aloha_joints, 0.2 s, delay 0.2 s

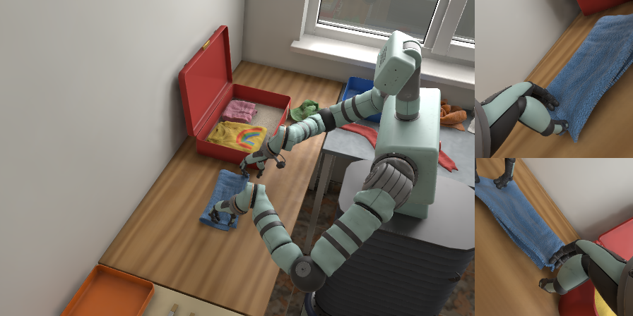R joints 57 19 -50 102 50 -109 92, 518 16 32, 0 0 -100, 98 18 0, 31, tips 13 18 104, 18 61 105, 3 61 105. L joints 38 55 -33 112 55 -82 71, 541 244 17, 1 0 -100, -100 7 -1, 29, tips 13 -18 104, 17 -60 106, 4 -60 105. Torso joints 155. Base. Camera 222 1170 1171, 22 -71 -67, -94 -33 4
[0.661, 0.967, -0.575, 1.957, 0.966, -1.430, 1.242, 0.36, 0.013, -0.018, 0.104, 0.017, -0.060, 0.106, 0.004, -0.060, 0.105, 0.990, 0.337, -0.864, 1.784, 0.864, -1.906, 1.610, 0.38, 0.013, 0.018, 0.104, 0.018, 0.061, 0.105, 0.003, 0.061, 0.105, 0.155, 0.000, 0.000, 0.000]

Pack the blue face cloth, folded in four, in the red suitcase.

[0.660, 0.965, -0.577, 1.953, 0.963, -1.428, 1.241, 0.37, 0.013, -0.018, 0.105, 0.018, -0.062, 0.106, 0.003, -0.060, 0.106, 0.992, 0.316, -0.874, 1.770, 0.851, -1.909, 1.619, 0.46, 0.013, 0.015, 0.104, 0.018, 0.065, 0.106, 0.003, 0.064, 0.104, 0.154, 0.000, 0.000, 0.000]
